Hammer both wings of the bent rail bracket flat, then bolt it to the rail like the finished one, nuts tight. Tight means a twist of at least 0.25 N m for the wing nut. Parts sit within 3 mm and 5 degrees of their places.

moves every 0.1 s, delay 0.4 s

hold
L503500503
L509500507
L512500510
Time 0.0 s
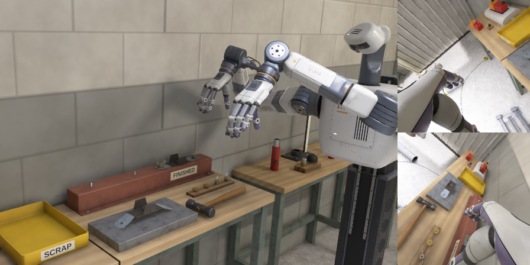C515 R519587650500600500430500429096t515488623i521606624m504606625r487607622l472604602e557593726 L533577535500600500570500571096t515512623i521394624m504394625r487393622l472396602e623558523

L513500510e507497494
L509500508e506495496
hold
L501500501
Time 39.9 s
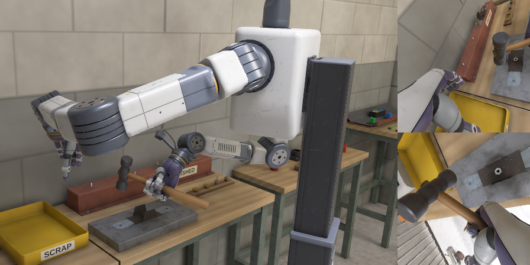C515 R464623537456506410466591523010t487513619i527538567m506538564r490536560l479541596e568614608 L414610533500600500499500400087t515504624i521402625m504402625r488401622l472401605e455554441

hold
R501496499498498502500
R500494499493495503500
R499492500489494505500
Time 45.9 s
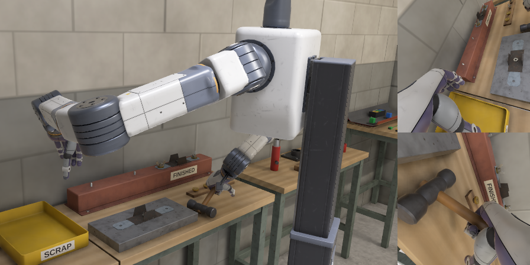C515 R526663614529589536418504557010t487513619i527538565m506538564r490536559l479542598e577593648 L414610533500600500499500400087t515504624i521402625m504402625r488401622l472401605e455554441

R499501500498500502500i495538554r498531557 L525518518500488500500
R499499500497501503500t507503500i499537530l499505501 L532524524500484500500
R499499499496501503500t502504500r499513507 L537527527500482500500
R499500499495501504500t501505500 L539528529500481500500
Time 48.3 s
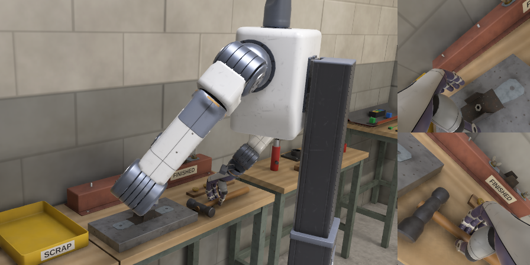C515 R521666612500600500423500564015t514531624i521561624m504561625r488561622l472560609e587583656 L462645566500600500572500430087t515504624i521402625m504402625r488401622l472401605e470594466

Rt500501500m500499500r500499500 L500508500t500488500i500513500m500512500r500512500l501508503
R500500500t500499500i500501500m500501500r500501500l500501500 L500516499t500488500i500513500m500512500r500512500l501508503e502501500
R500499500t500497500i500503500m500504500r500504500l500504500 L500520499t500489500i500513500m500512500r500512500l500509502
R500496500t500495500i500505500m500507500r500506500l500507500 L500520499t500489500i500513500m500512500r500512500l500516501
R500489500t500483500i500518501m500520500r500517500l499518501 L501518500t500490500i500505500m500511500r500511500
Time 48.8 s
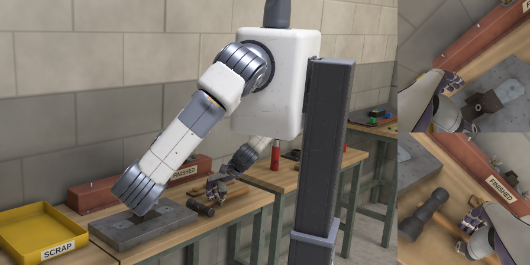C515 R521666612500600500423500564018t515529624i521563625m504561625r488561622l472560609e587582656 L462645566500600500572500430080t515501625i521406625m504405625r488405622l472403606e471595466

R500483500t500483500i500518501m500520500l500520501 L500515499t500492500m500505500r500505500l500505500
R500480500r500513500l499518500 L500510499t500501500i500501500m500499500r500505500l500504500
R500479500r500509500l501510499 Lt501483497i500511498m500504498
R500479500 Lt502467491i499520496m500510497
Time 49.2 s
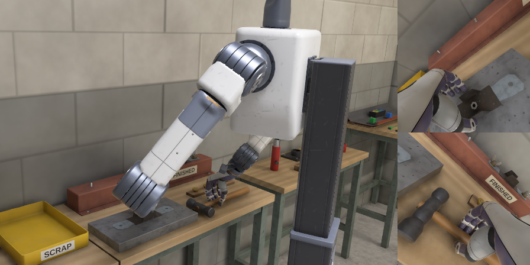C515 R521665612500600500423500564024t515526624i521565625m504564625r488565622l472563609e587582656 L462652566500600500572500430053t515488625i521421625m504419625r488418622l473415609e472595466

R500479500i500501500 Lt504457485i499525494m500513496
R500480500 Lt504458486m500513497
R500482500 Lt504457485i500528493m500516496r500505500l500503500
R500489500 Lt504459486i500527493r501507498
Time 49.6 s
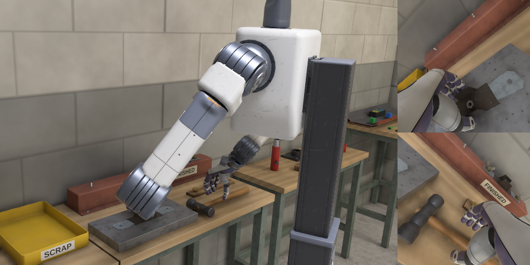C515 R521657612500600500423500564058t515510624i521583626m504584626r487581622l472585610e588579658 L462656566500600500572500430049t515486625i521422625m504422625r488426622l473424609e473596466

Lt503464489i499523495m501514497
Lt502470492i499520496m501511498r500504499
Lt501476494i499517497m500510498
Lt501480496i500515498m500509499
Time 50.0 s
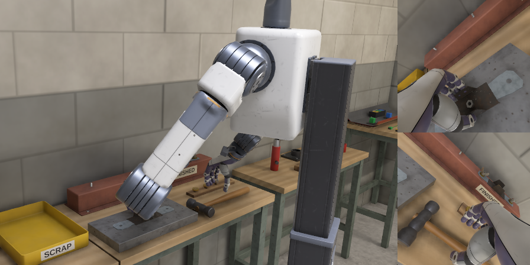C515 R521649612500600500423500564060t515509624i521584626m504584625r487585622l473586609e589576660 L462656566500600500572500430046t515483624i521423625m504422625r487426622l473426609e473596466

L500499500t501483497i500513498
L500492500t501483497m500508498
L500485500m500508498
R500500500 L500478501t501480496i499513498
L500479500t501475495i499516497m500509498r500501500
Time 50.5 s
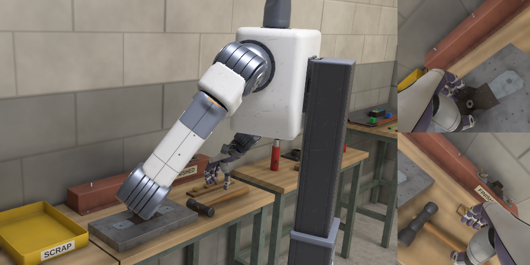C515 R521648612500600500423500564060t515509624i521584626m504584625r487585622l473586609e589576660 L462656566500600500572500430046t515484624i521423625m504422625r487432621l473428609e473596466

L500485500t502472494i499517497
Lt502471493i500518496m501510497
hold
Lr500499500
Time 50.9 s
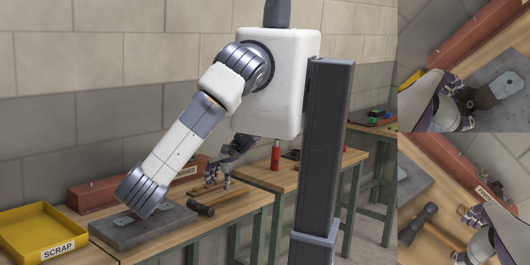C515 R521648612500600500423500564060t515509624i521584626m504584625r487585622l473586609e589576660 L462651566500600500572500430047t515485624i521423625m504423626r487433621l473428609e472596465

Lt502472494i499517497m500510498
hold
Lt501473494m500509498
Lt501475495i500516497r500501500
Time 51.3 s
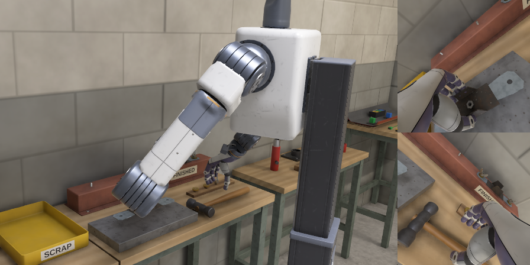C515 R521648612500600500423500564060t515509624i521584626m504584625r487585622l473586609e589576660 L462648566500600500572500430046t515485624i521424625m505423625r487433621l473428609e471595465

R500501501 Lt501477495i500515497
Lt501478496i500514497m500508498
Lt501479496r500499501
hold
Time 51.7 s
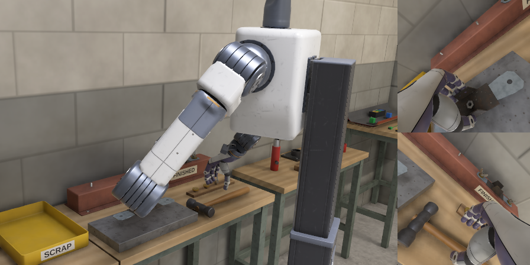C515 R521648612500600500423500564060t515509624i521584626m504584625r487585622l473586609e589576660 L462648566500600500572500430046t515485624i521423626m504423626r487432621l473428609e471595465

Lt502478496
Ri500502500m500498499 Lr500499500
Rt500494501i498507501m500485494r500493498l500498500 Lr500499500
Rt500487501i496515500m501468478r500475488l502479499
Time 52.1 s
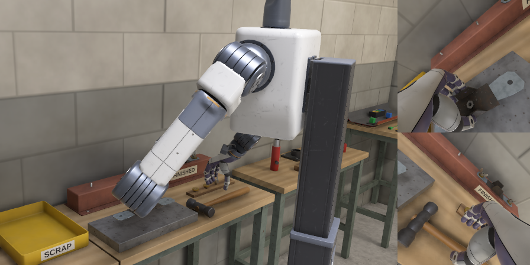C515 R521649612500600500423500564060t515509624i521584626m504584625r487585622l473586609e589576660 L462648566500600500572500430047t515485624i521424625m504423626r487433621l473428609e471595465

Rt500482499i495518498m502464461r502458466l506459484
Rt501484498i496514497m502476458r503464452l506456460
Rm501490471r502481461l502475455
Rm500499489l501494467
Rt500499500m500499496l500501487
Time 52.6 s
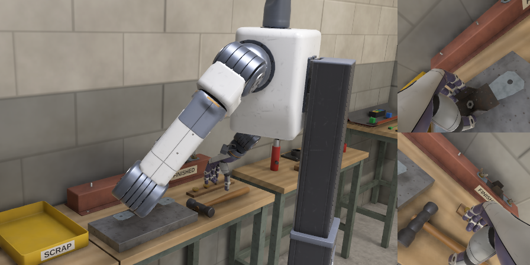C515 R521649612500600500423500564062t514500625i518595626m505560612r487567615l474574610e589576660 L462648566500600500572500430047t515485624i521424625m504423626r487431622l473428609e471595465

Rm500500498r500501495l501500495
R498500502500499500500t500512502i500485502 L498498503t502476495i499515497m500509498r500501500
R491502510500496500500t500513502i500482502 L491495512t502475495e491497513
R483505519500493500500t500514501i500484501 L482490524
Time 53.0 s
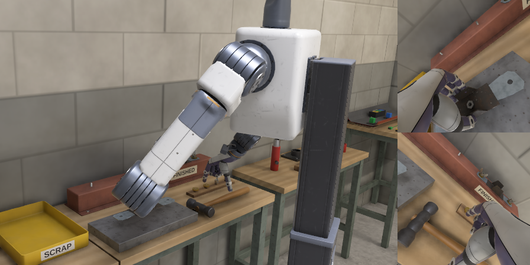C515 R521649612500600500423500564072t515488623i515605624m506544576r490539570l478539562e589576660 L462648566500600500572500430047t515485624i521424625m504423626r487431622l473428609e471595465

R474509528500489500500i500488500e492481513 L474487534r500499500
R470510534500487500500i500488500 L470485540
R468510537500486500500t500503498i500495500 L468486542
R471509534500487500500t500509499i500495500 L469487542
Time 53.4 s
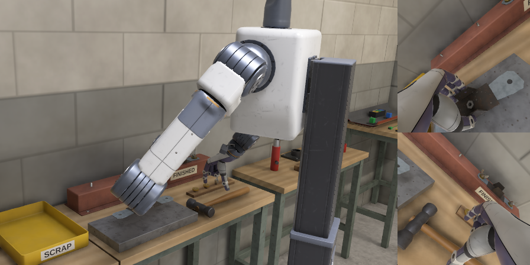C515 R519649614500600500421500561055t515497625i515590626m506544574r490540566l479539560e588575661 L460646569500600500572500430047t515485624i521424625m504423626r487432622l473428609e470595467

R476507527500490500500t500511500 L470490541r500501500
R484505518500493501500t500502500i500497500 L470492540501499500500e489488541
R492502509t500512499i501484497m500500498r500500498l500501499 L470496539
Rt500503500i500499500m501500500r501500500l500501500 L471498539
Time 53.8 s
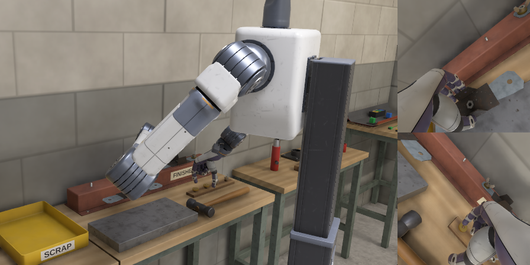C515 R507653628500600500411500546042t515505624i515579625m506544574r490540566l479539559e586568666 L448641585501600500572499430046t515485624i521424625m504423626r487431622l473428609e464593482

R500500500500500500500t500504500m500500501r500500501 L472500537r500499500
Rr500500501l500500501 L474502535
L478503530
L484502522
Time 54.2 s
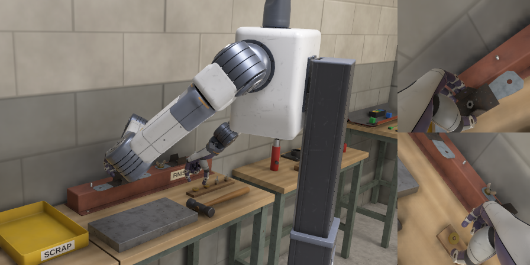C515 R502655635500600500408500538026t515516624i516570624m506544573r490540565l479539559e584565667 L436639602501600500572499431046t515485624i521424625m504423626r487432622l473428609e461589499

L491501511
L497500503
hold
L500499499
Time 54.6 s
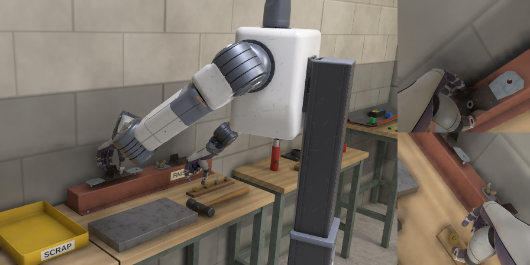C515 R502655635500600500408500538028t515517624i515576625m506544575r490540566l478539560e584565667 L427640616501600500572499431046t515485624i521424625m504423626r487432622l473428609e462584516

hold
hold
L500500500
L500502500500501500500
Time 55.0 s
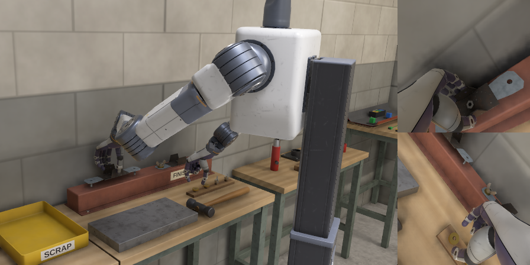C515 R502655635500600500408500538028t515517624i515576625m506544575r490540566l478539560e584565667 L425640618501600501572500431046t515485624i521424625m504423626r487432622l473428609e462582520

L501504500
L501506500
L500505500
L500505500
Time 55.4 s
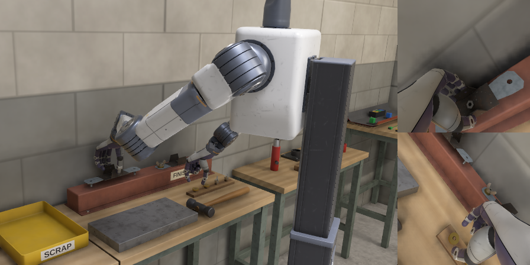C515 R502655635500600500408500538028t515517624i515576625m506544575r490540566l478539560e584565667 L425641618501600501572500431046t515485624i521424625m504423626r487432622l473428609e462582520

L500506500
L500499500
L500499500
hold
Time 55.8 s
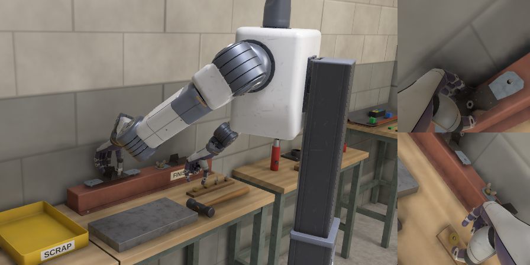C515 R502655635500600500408500538028t515517624i515576625m506544575r490540566l478539560e584565667 L426643618501600501572500430046t515485624i521424625m504423626r487432621l473428609e463583520

hold
hold
hold
L500497500
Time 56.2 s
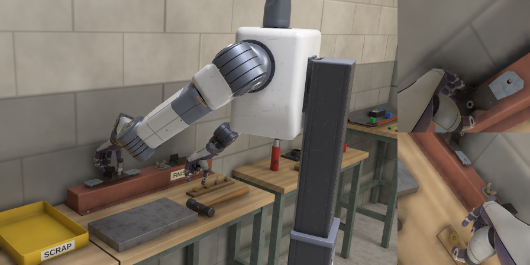C515 R502655635500600500408500538028t515517624i515576625m506544575r490540566l478539560e584565667 L426643618501600501572500430046t515485624i521424625m504423626r487432621l473428609e463583520

L500495501
hold
hold
hold
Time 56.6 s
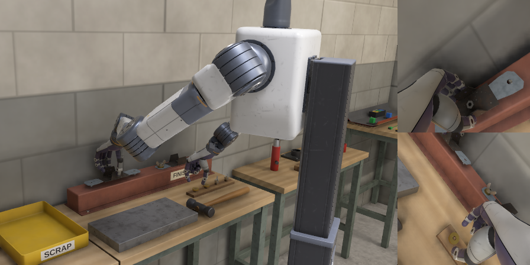C515 R502655635500600500408500538028t515517624i515576625m506544575r490540566l478539560e584565667 L426643618501600501572500430046t515485624i521424625m504423626r487432621l473428609e463583521

hold
L500502500t501474494i500516497r500501500
L500504500500501501500
L501505500
L501505500
